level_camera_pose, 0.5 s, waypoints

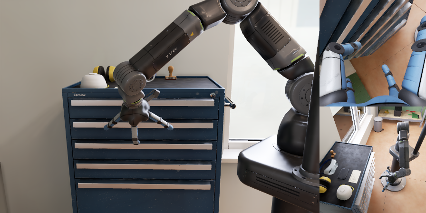R -78 288 877, 3 80 60, -4 60 -80, 78, tips 0 -47 146, 115 0 129, 0 47 147, -111 0 133. Camera 476, 0 23 97, 100 0 0
R480572469503580560496560420078t500500500i500500500m500500500r500500500

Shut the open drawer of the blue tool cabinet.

done
